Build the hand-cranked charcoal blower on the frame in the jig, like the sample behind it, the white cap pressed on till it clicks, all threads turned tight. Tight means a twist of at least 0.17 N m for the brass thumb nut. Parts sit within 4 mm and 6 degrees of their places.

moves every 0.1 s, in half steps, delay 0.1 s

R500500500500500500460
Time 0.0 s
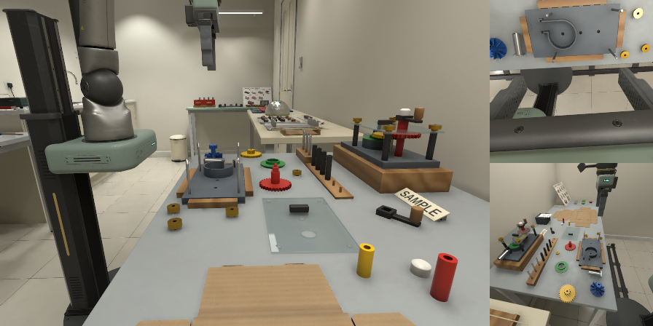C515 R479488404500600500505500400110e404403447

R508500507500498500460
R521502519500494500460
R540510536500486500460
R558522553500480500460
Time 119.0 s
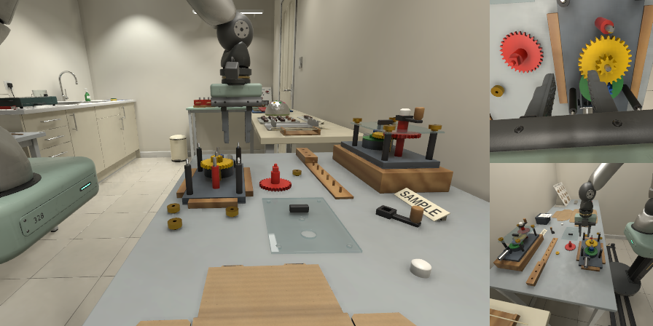C515 R497530397500600500400500496038e431413368

R586528498
R574530498
R551526499
R530522500
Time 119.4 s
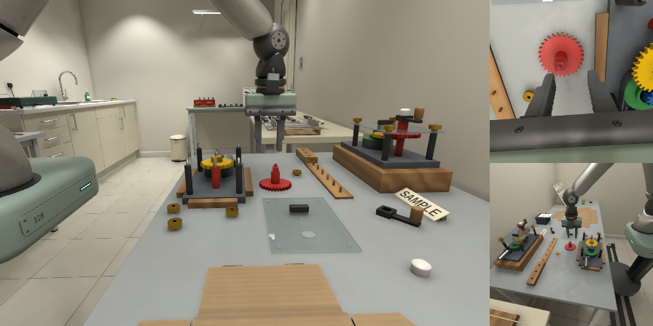C515 R514536397499600500400499495038e445423372

R513512501
hold
hold
hold
R499514502
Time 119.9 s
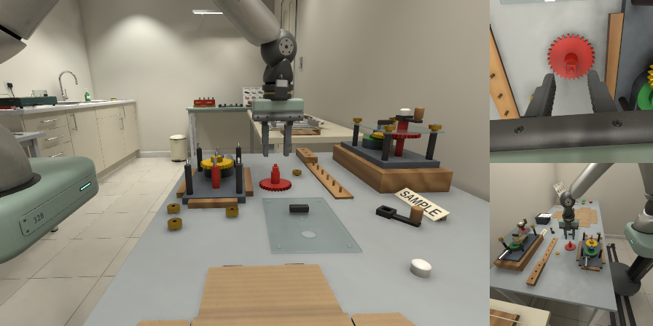C515 R517538397500600500400500495038e448426373

R500528500
R500536500
R500538500
R502538501e518516501
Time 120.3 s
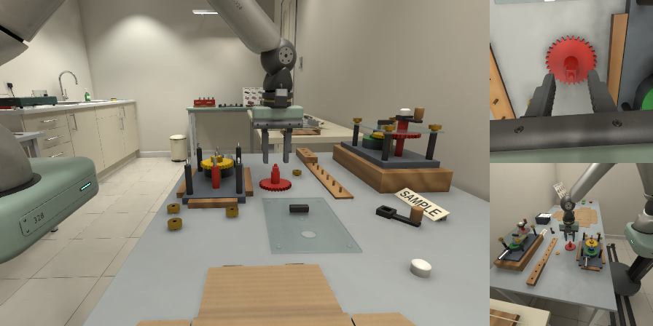C515 R517543397500600500400500495038e450428374

R500538500e518518501
R500534500e514516503
R499528502e511512504
R500514500
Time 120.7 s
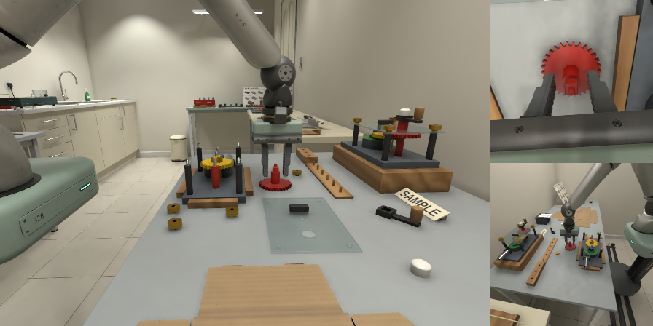C515 R517551397500600500400500495038e454432374

hold
R500500500
R500500500500500500462
hold
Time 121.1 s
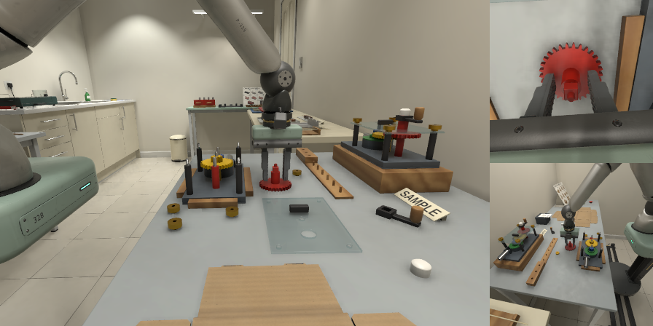C515 R517553397500600500400500495038e455432374

R500500500
hold
hold
hold
R500484500
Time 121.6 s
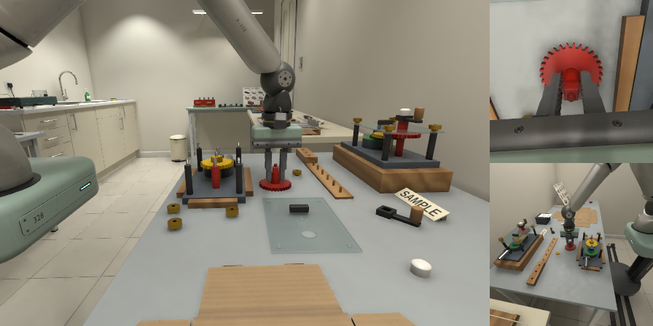C515 R517553397500600500400500495021e455432375

R498466499
R490444497
R479430493500498500500
R461422487
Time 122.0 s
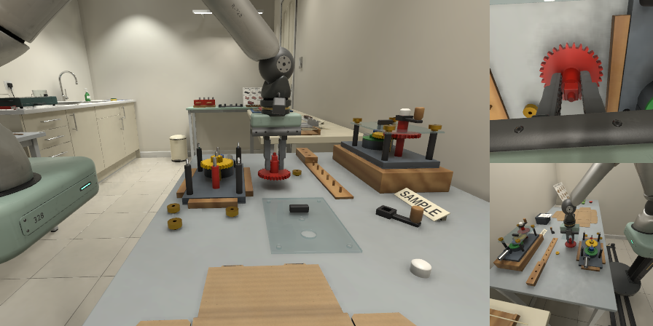C515 R516544396500600501400500495021e451429373

R448422482
R440426480500498500500
R435434477
R423454473499498502500
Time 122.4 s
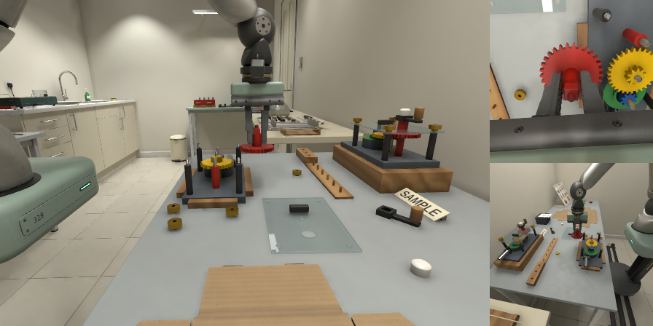C515 R504527392501600501400501493021e437416368

R417478472499496502500
R421504474
R433524476
R458532485
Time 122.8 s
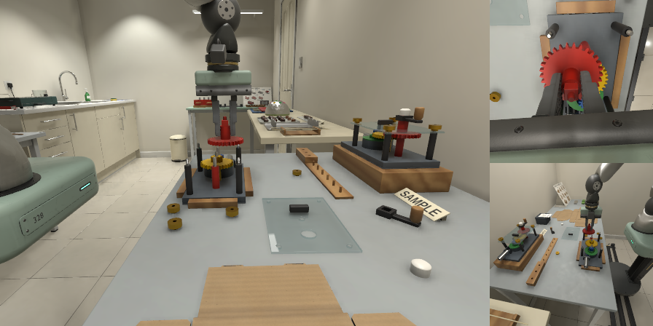C515 R486524386500600500400500491021e423408361

R479528493502498501500
R492518498
R498504499500500500500
R500500500
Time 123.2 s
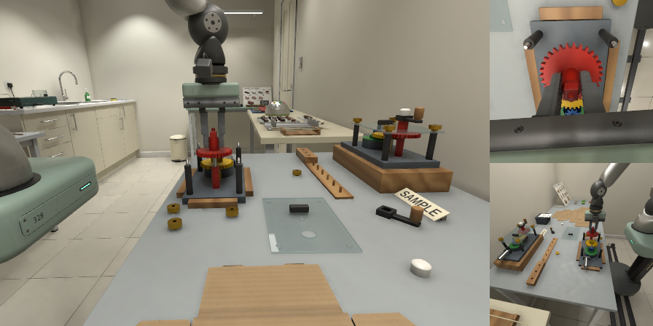C515 R482529385500600501400500491021e421408361

hold
hold
R500506500500502500500
R500514500
R500516500500502500500
